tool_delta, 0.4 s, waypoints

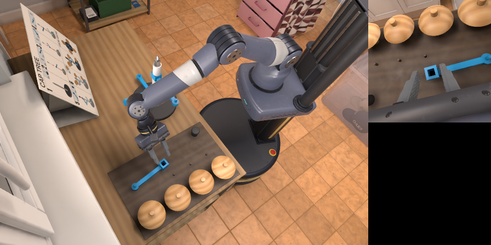R 42 920 364, 41 79 -46, -75 1 -67, 41. Base. Camera 1005, 12 87 48, 99 -13 0

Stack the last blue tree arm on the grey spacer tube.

R483500540499500501500 B500500500
